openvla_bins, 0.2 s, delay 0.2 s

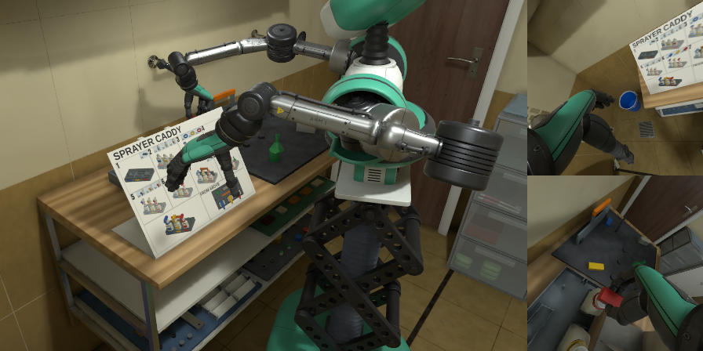R -232 -194 1483, -15 89 43, 62 -25 74, 22, tips 16 27 124, 24 64 125, 6 64 125, -10 42 56, -22 42 51. L -112 20 851, -3 86 51, 96 17 -21, 96, tips 15 12 123, 21 -106 124, 4 -106 125, -12 -107 122, -28 -104 102. Base. Camera 797, 4 -85 -52

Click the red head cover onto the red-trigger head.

128 129 128 128 128 128 19 128 130 127 127 126 128 128 126 127 128 128 128 128 128 128 128 128 128 128 128 128 255 128 128 128 128 128 128 128 128 128 128 128 128 128 128 128 128 128 128
